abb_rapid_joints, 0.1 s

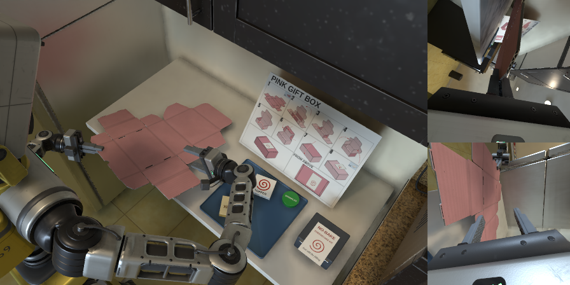R joints 64 51 -84 82 151 -59 172, 460 -115 982, -8 93 -35, -4 35 94, 64. L joints -24 10 22 97 109 -80 6, 314 209 874, 52 -86 -2, 27 14 95, 3. Torso joints 477. Base. Camera 42 -587 1904, 44 40 -80, 67 -75 0
T_ROB_R: MoveAbsJ [63.7,50.6,-84.0,81.6,151.3,-59.0,171.8], vmax, fine, tool0;
T_ROB_R: g_MoveTo 63.8;
T_ROB_L: MoveAbsJ [-23.7,10.1,22.2,96.7,108.9,-79.9,5.7], vmax, fine, tool0;
T_ROB_L: g_MoveTo 2.6;
Set_torso [477.3];
Set_base [0.0,0.0,0.0];

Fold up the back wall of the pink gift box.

T_ROB_R: MoveAbsJ [61.1,45.2,-83.4,72.3,151.3,-61.7,167.8], vmax, fine, tool0;
T_ROB_L: MoveAbsJ [-25.8,13.7,23.1,101.0,112.3,-82.5,16.2], vmax, fine, tool0;
T_ROB_L: g_MoveTo 0.0;
Set_base [-0.1,0.0,0.0];
